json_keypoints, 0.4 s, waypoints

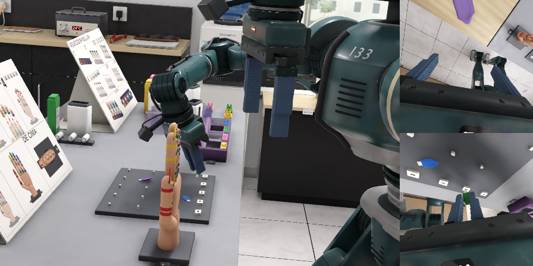R 336 -246 63, -39 -16 -91, 40 -92 -1, 14. L 379 340 332, 0 0 -100, 0 -100 0, 110. Base. Camera 619 1072 512, -20 -94 -27, -98 19 7
{"right": {"points": [382.9, -226.6, 171.6, 329.2, -230.6, 63.0, 342.8, -262.1, 62.9]}, "left": {"points": [379.2, 340.1, 451.9, 379.5, 275.1, 331.9, 379.3, 405.1, 331.9]}, "base": [0.0, 0.0, 0.000]}

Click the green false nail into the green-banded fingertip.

{"right": {"points": [414.4, -225.7, 154.9, 338.4, -207.3, 62.5, 337.4, -239.1, 62.5]}, "left": {"points": [379.2, 340.2, 451.9, 379.4, 275.1, 331.9, 379.2, 405.1, 331.8]}, "base": [-0.2, 0.1, 0.000]}
